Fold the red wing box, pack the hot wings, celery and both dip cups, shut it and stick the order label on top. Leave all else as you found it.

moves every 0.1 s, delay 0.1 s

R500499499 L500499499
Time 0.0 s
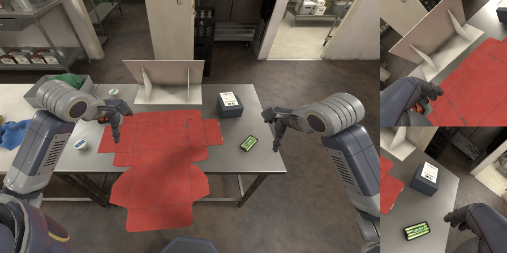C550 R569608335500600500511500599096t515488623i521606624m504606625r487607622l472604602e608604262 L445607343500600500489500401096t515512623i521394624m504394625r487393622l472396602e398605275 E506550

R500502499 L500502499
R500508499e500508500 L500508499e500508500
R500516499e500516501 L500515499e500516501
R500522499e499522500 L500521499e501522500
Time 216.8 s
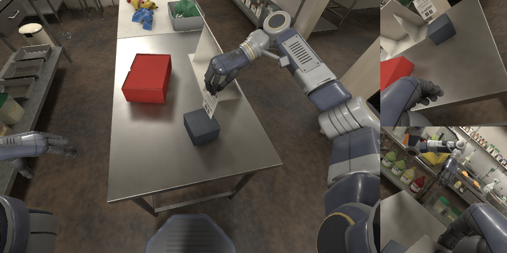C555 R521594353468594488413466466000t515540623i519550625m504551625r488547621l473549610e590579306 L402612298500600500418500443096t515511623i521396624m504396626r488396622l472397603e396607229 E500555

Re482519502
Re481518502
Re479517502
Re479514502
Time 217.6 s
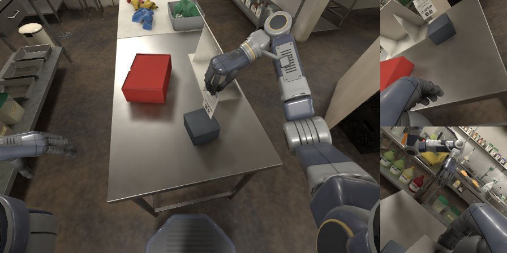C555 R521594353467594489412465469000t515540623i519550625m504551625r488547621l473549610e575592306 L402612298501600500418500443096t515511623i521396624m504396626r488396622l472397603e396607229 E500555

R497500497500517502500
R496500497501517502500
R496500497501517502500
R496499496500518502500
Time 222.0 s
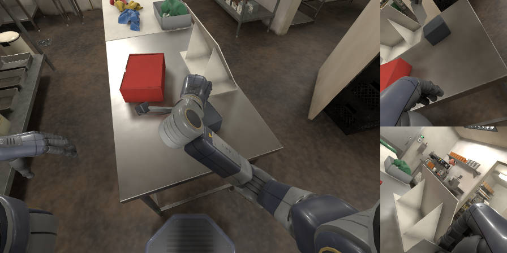C555 R504594348511585552518447583000t514539624i519549625m504551626r488547621l473549610e549619286 L402612299500600500418500443096t515511623i521396624m504396626r488396622l472397603e398607228 E500555

B479556449
B478559446
Rt501514495i501491497 B478562444
B477564442
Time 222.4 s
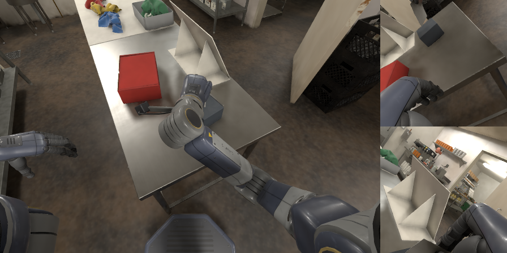C555 R504594349511585552517447583000t514539624i519549625m504551626r488547621l473549610e550619287 L402612299500600500418500443096t515511623i521396624m504396626r488396622l472397603e399607228 E500555

B477565441
Ri499493497m500496497 B477564441
B477564442
B477562443
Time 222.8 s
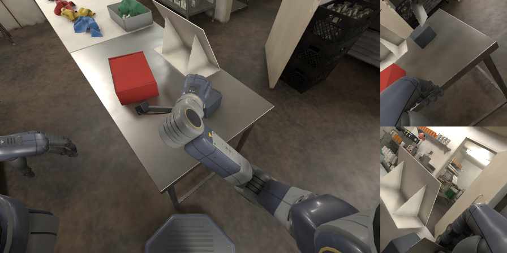C555 R504594349511585552517447583000t515540624i522550625m503551625r488547621l473549610e548619285 L403612299501600500418500443096t515511623i521396624m504396626r488396622l472397603e396607229 E500555

B478559446
Ri499490496 B480555449
B481551453
B483546458
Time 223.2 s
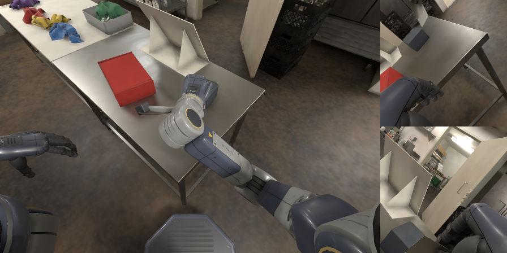C555 R504594349511585552517447583000t515540624i522550626m503552625r488547621l473549610e550619287 L403612299501600500418501443096t515511623i521396624m504396626r488396622l472397603e399607229 E500555

B485541463
B487534468
B489527475
B492520482
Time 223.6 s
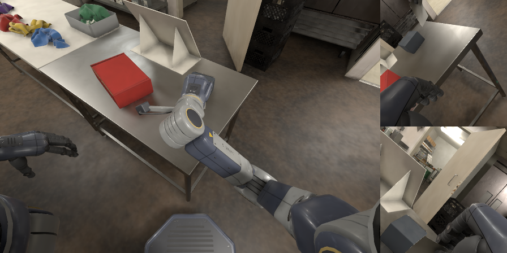C555 R505594349511585552517447583000t515540624i522550625m503552625r488547621l473549610e549620284 L403612299501600500418501443096t515511623i521396624m504396626r488396622l472397603e397607229 E500555

B495513488
hold
B500503498
B501506497
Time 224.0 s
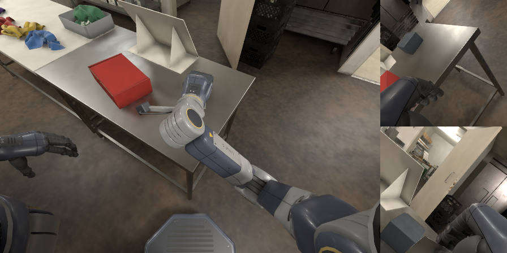C555 R504594349511585552518447583000t515540624i522550625m503552625r488547621l473549610e548620284 L403612299500600500418500443096t515511623i521396624m504396626r488396622l472397603e396607229 E500555

Rt502512496m501495498 B502511494
B503516491
B504521488
B505525486
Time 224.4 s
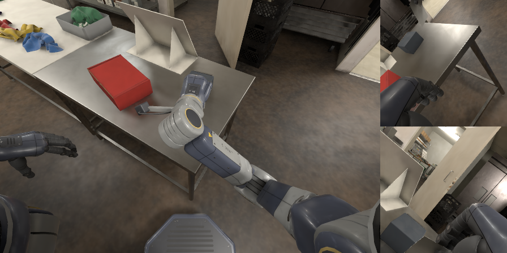C555 R504594349511585552517447583000t515540624i522550625m503552626r488547621l473549610e547619284 L402612299500600500418500443096t515511623i521396624m504396626r488396622l472397603e396607229 E500555

B505529484
B506534481
B508538478
B509542477
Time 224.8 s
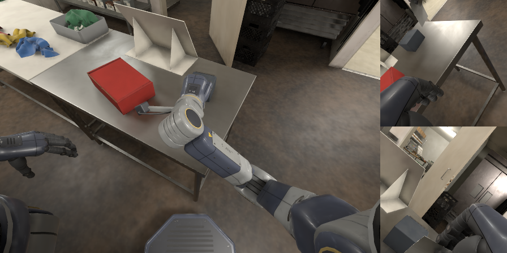C555 R504594349511585552518447583000t515540624i522550625m503552626r488547621l473549610e549619285 L402612299500600500418500443096t515511623i521396624m504396626r488396622l472397603e398607228 E500555

B509545475
B510549473
B511552471
B511554469
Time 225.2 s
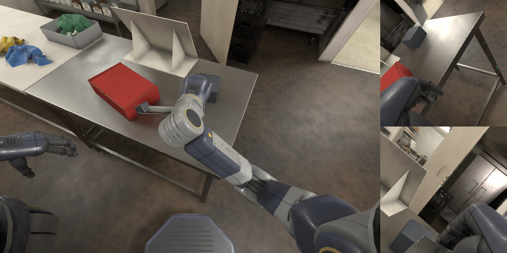C555 R504594349511585552518447583000t515540624i522550625m503552626r488547621l473549610e547619285 L402612299500600500418500443096t515511623i521396624m504396626r488396622l472397603e396607229 E500555

Rm501494497 B511557468
B512560467
B513561466
B514563465
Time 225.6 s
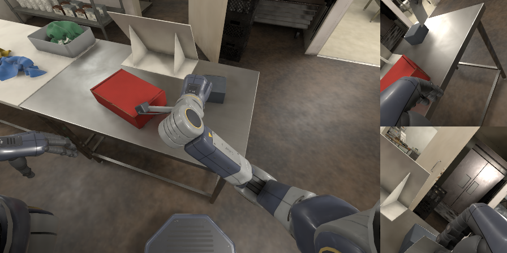C555 R504594349511585552517447583000t515540624i522550625m504551625r488547621l473549610e550619285 L402612299500600500418500443096t515511623i521396624m504396626r488396622l472397603e399607227 E500555

B514564464
B514565463
B514566463
B514566463
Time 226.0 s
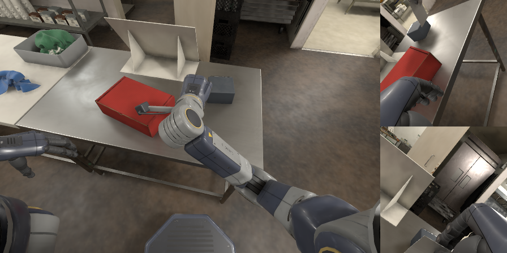C555 R504594349511585552518447583000t515540624i522550625m504551625r488547621l473549610e548619284 L403612299500600500418500443096t515511623i521396624m504396626r488396622l472397603e396607229 E500555

B514566463
B514566463
Rt503513496 B514565463
B513563464
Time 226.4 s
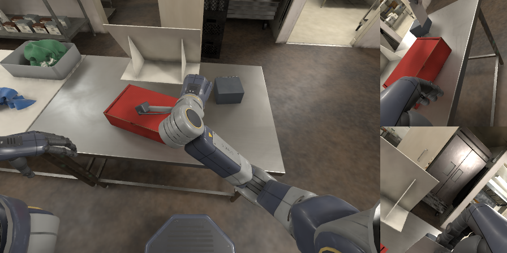C555 R504594349511585552517447583000t515540624i522550625m504551625r488547621l473549610e551619284 L403612299501600500418500443096t515511623i521396624m504396626r488396622l472397603e400607227 E500555

B513562466
B513560467
B512558467
B511556468
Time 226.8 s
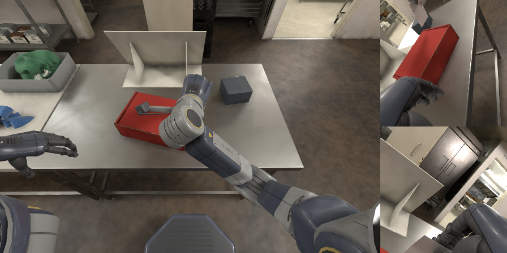C555 R504594349511585552517447583000t516540624i522550626m504551625r488547621l473549610e551619284 L403612299501600500418501443096t515511623i521396624m504396626r488396622l472397603e400607227 E500555

B511553470
B511550472
Rt502512495i497489495 B510547474
B508543476
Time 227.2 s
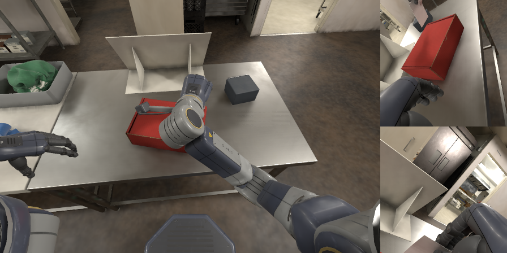C555 R504594349511585552517447583000t516540624i522550626m504551625r488547621l473549610e550619284 L403612299501600500418501443096t515511623i521396624m504396626r488396622l472397603e399607228 E500555

B507539478
B507535480
B506531482
B505527485
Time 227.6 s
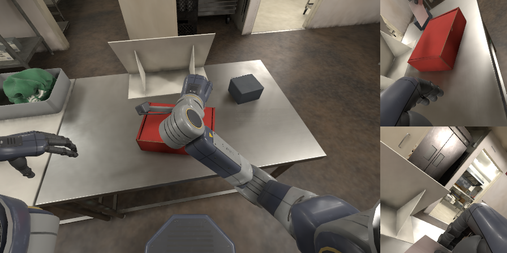C555 R504594348511585552517447583000t515540624i520550625m504551625r488547621l473549610e548619284 L403612299501600500418501443096t515511623i521396624m504396626r488396622l472397603e397607229 E500555

B505523488
B504518490
B502513492
B501509495
